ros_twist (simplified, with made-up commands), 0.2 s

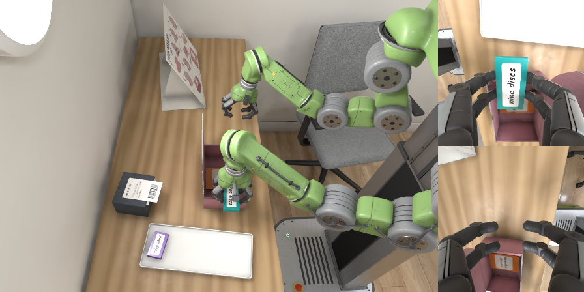R 457 -344 124, 18 0 -98, -98 1 -18, 36, tips 18 -26 131, 18 26 130, -18 26 131, -18 -26 131. L 501 -4 111, 0 1 -100, 100 -8 0, 44, tips 18 30 146, 18 -30 146, -18 -30 146, -18 30 146. Base. Camera 611 474 976, -7 -61 -79, -100 6 5

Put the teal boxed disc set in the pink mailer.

right_twist: {linear: {x: 0.000, y: 0.000, z: 0.000}, angular: {x: 0.00, y: 0.00, z: 0.00}}
right_gripper: {position: 0.036}
right_thumb: {thumb_x: 0.000, thumb_y: 0.000, thumb_z: 0.000}
right_index: {index_x: 0.000, index_y: 0.000, index_z: 0.000}
right_middle: {middle_x: 0.000, middle_y: 0.000, middle_z: 0.000}
right_ring: {ring_x: 0.000, ring_y: 0.000, ring_z: 0.000}
left_twist: {linear: {x: 0.003, y: -0.221, z: -0.001}, angular: {x: -0.01, y: -0.01, z: 0.17}}
left_gripper: {position: 0.030}
left_thumb: {thumb_x: 0.000, thumb_y: 0.000, thumb_z: 0.000}
left_index: {index_x: 0.000, index_y: 0.000, index_z: 0.000}
left_middle: {middle_x: 0.000, middle_y: 0.000, middle_z: 0.000}
left_ring: {ring_x: 0.000, ring_y: 0.000, ring_z: 0.000}
cmd_vel: {linear: {x: 0.000, y: 0.000}, angular: {z: 0.00}}
